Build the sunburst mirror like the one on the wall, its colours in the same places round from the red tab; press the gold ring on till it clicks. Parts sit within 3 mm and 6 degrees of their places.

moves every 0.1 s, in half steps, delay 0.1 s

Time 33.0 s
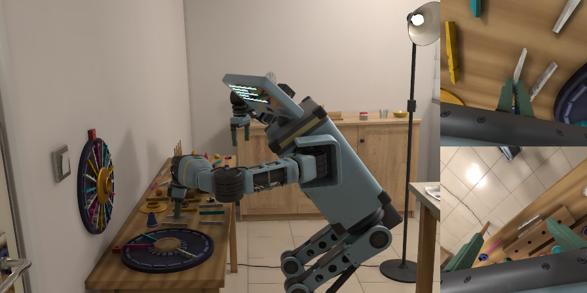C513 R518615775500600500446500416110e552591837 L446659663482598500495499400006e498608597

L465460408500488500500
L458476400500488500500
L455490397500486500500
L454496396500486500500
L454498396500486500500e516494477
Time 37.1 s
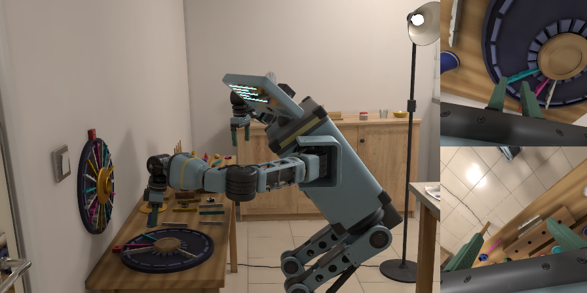C513 R518615775500600500446500416110e552591837 L432649624482598499503500400024e507603583

L542502591500524500500e491502513
L542508591502522499500e485504520
L539512590502518499500e482504527
L531518574500514500500
L519522549500510500500
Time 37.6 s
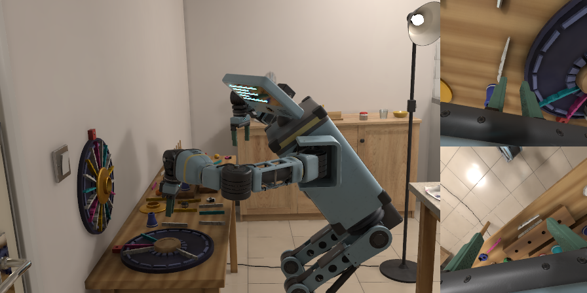C513 R518615775500600500446500416110e552591837 L443651648483598503484500401024e503604588

L508518525
L503510510
hold
L500500500
hold
L497510499
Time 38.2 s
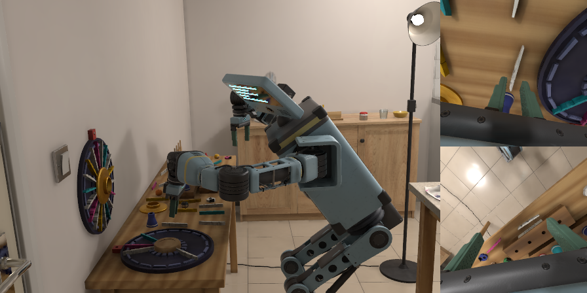C513 R518615775500600500446500416110e552591837 L444654653483598503481500402024e501606591

L496528500
L494542501
L492542502
L494532501
L496520500
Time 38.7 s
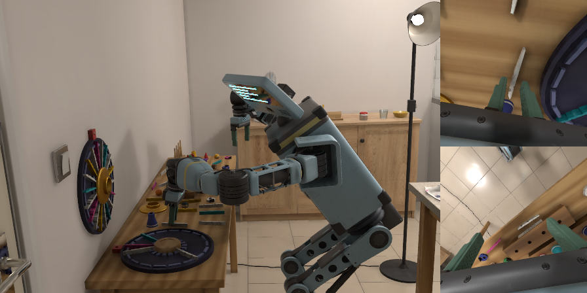C513 R518615775500600500446500416110e552591837 L443663653483598503481500402024e501610592

L498512501
hold
hold
L500500500500500500476
hold
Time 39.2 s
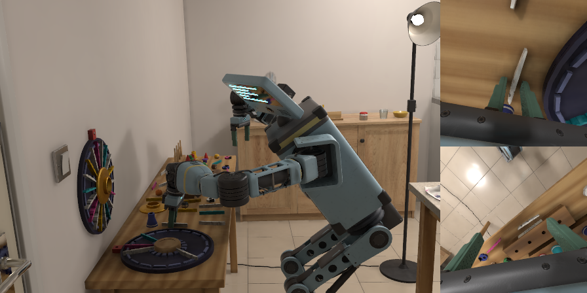C513 R518615775500600500446500416110e552591837 L442665653483598503481500402023e501611592

hold
hold
L500496500
L502480499
L499462494500502500500
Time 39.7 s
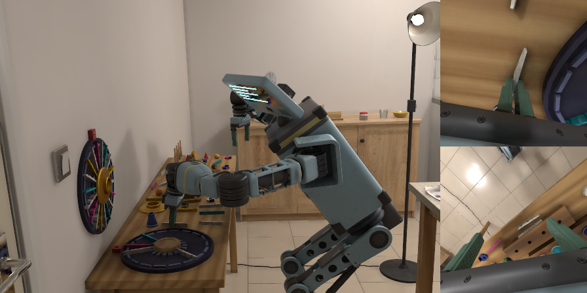C513 R518615775500600500446500416110e552591837 L442663653483598503481500402006e501610592

L486448471500506500500e506470488
L470444443500510500500
L456460423500514500500
L449482413500516500500
L443494410500516500500
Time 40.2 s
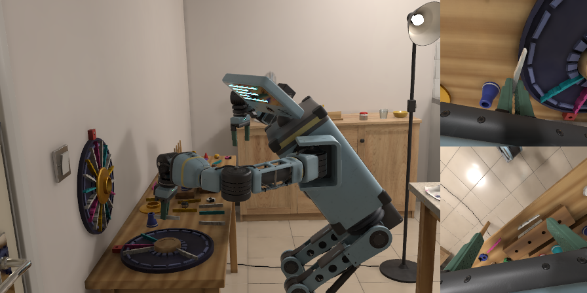C513 R518615775500600500446500416110e552590837 L436652640484599505472500404006e503605588

L442500408501518502500
L444506412499516503500e495498504
L446510415498514501500e493496512
L457514439498510501500
R500500500 L473520462498506501500
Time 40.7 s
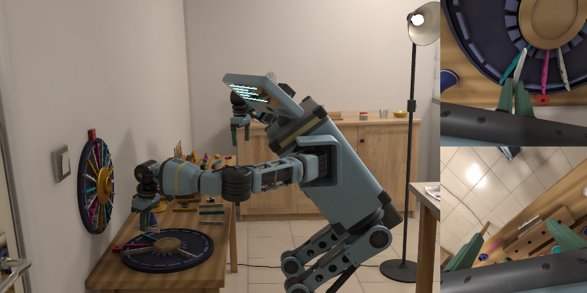C513 R518615775500600500446500416110e552591837 L420654616485599508458501409006e502606589

L486512485
L496504495
hold
hold
L500510500
L502520499498498501500
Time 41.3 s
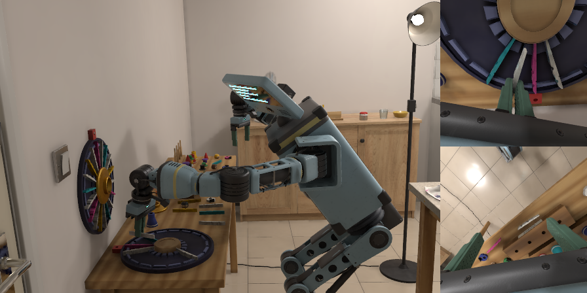C513 R518615775500600500446500416110e552591837 L419656614485599508457500410006e502607590

L504524500
L506522499
L504520498
L500516500
L498510501
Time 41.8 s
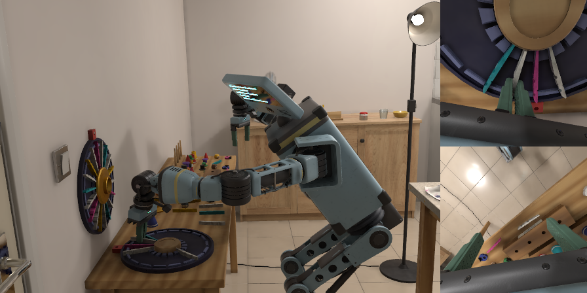C513 R518615775500600500446500416110e552591837 L419662613484599507458499409006e503609589

hold
L500502500
hold
hold
L500502500500500500510
L500502500500500500507
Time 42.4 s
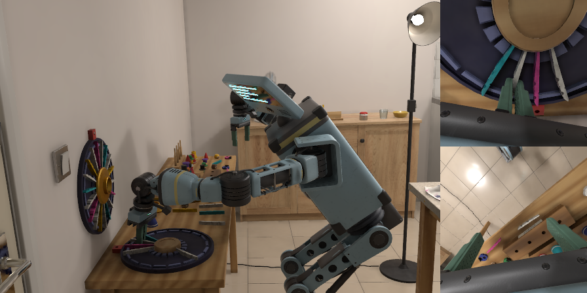C513 R518615775500600500446500416110e552591837 L419663613485599506458499409016e502610589

L500500500
hold
L500488500
L502470499
L511454514500498500511
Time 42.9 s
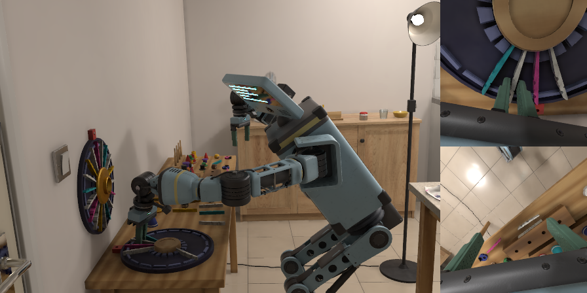C513 R518615775500600500446500416110e552591837 L419660613484599507458499409013e503609589

L526446545500496500500
L537454573500494500500e504478494
L545472589502490499500e503482496
L547486597502488499500e495490507
L548494599501486497500e490496516
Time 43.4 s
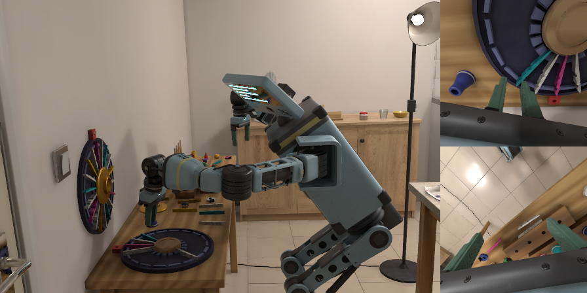C513 R518615775500600500446500416110e552590837 L428650630484598506463499407024e504604587

L546494600502486499500e486496522
L545498598502486499500e484498528
L545500598501484497500e480498536
L546502600501484497500
L546502600500486500500
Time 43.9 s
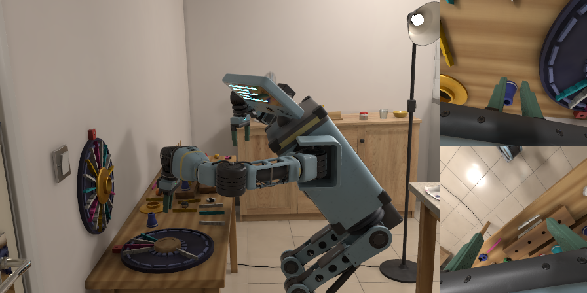C513 R518615775500600500446500416110e552591837 L441650659483599503478500402024e498603597

L545502598500486500500
L545508598502488499500e479498557
L545512598502490499500
L536516583500492500500
L523522558499494498500
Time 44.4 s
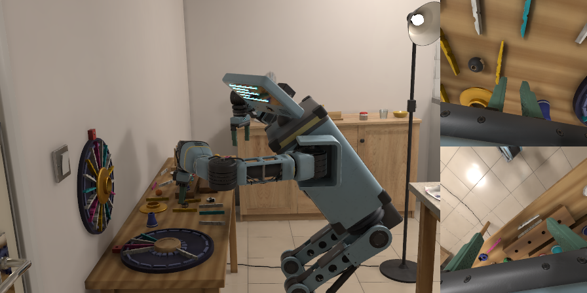C513 R518615775500600500446500416110e552590837 L453652685482598502489500401024e492604613

L510518531
L505510511
hold
L500500500
hold
L498510501501498502500
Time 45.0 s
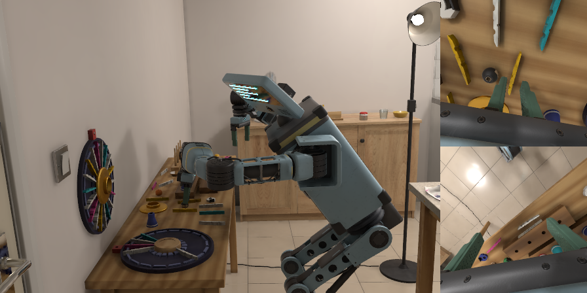C513 R518615775500600500446500416110e552590837 L454654689483599501490500401024e491605616

L496528500
L493540499
L492540502
L494532501499500503500
L496520500
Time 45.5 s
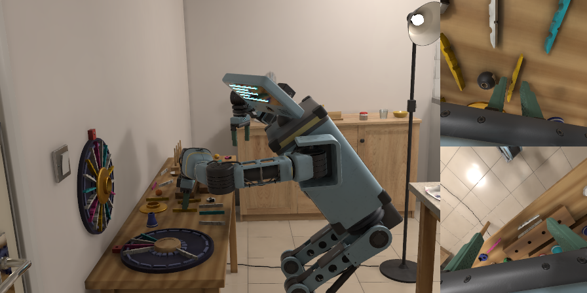C513 R518615775500600500446500416110e552590837 L453663689482598501491500400024e491610617

L498512501500500500500
L500506500
hold
L500498500500500500476
Le499492498
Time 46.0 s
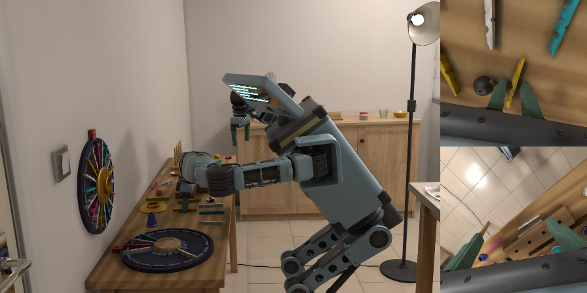C513 R518615775500600500446500416110e552590837 L452665689482598501491500400024e491611617

L500500500
hold
L499498498
L502482499
L501462493
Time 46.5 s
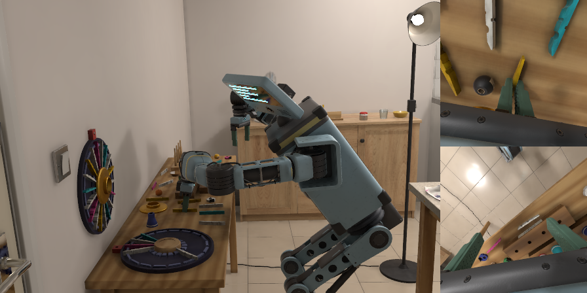C513 R518615775500600500446500416110e552591837 L452664689482598501491500400006e491609617

L494450465500494500500
L483450433500488500500
L474460410500486500500e520478435
L473476402500484500500e524482431
L471486399500480500500
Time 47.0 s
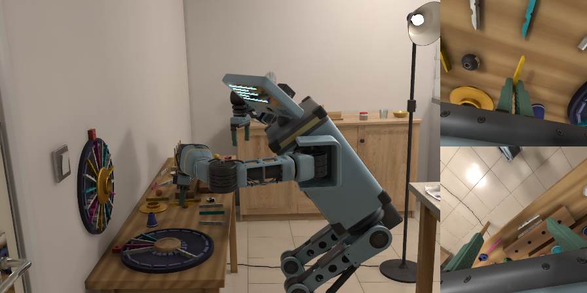C513 R518615775500600500446500416110e552590837 L450653677481598500498500400006e494605607

L471492399499478498500
L468494398499478498500
L468498398500478500500
L468498398500476500500e528496453
L468500398500474500500e524494462
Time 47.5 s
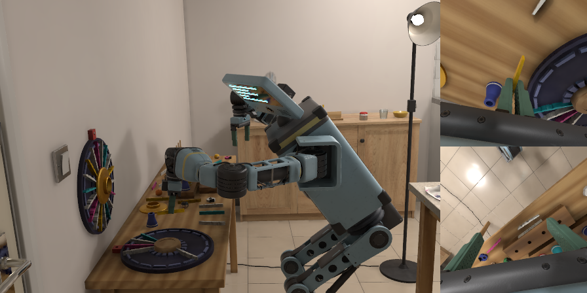C513 R518615775500600500446500416110e552591837 L441651646483598497520500402006e502604589

L468498398498474501500e522496467
L468500398498476501500e523500469
L468502398500478500500e519500475
L468504398500478500500e514500482
L468504398500478500500e513500485
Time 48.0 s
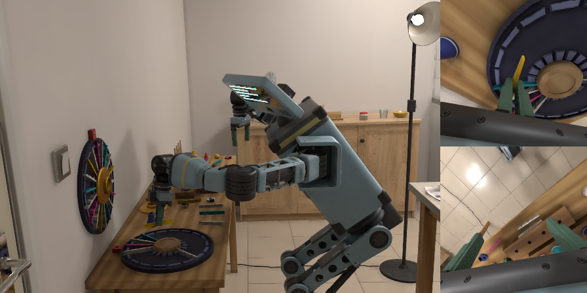C513 R518615775500600500446500416110e552590837 L433651618484598493542500409006e508603582

L469506399498480501500
L467508400498482501500
L467514405501484502500
L476518427501490502500
L485520454498494501500
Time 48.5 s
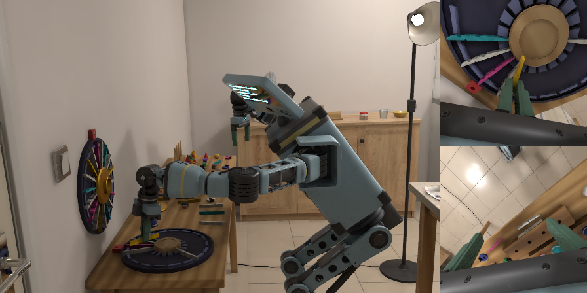C513 R518615775500600500446500416110e552591837 L425654592485599491557501418006e508605581

L493512481
L497504495
hold
hold
hold
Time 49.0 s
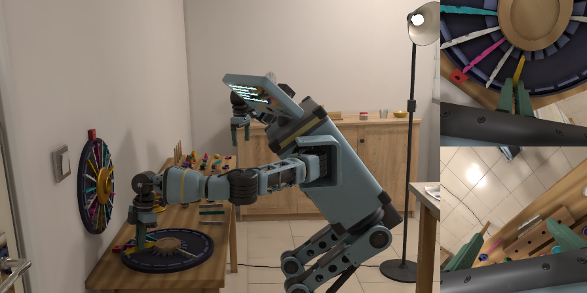C513 R518615775500600500446500416110e552591837 L423656588485598490558500418006e508606582

hold
hold
L499500503
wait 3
L502510499
L502520499499498498500
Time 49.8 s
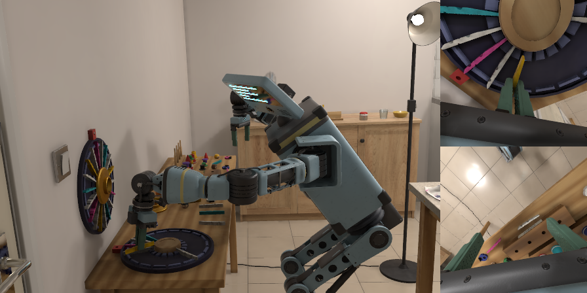C513 R518615775500600500446500416110e552591837 L423656588485598490558500418006e508606582

L503524501
L504522503
L503518501
L502514499
L500510500
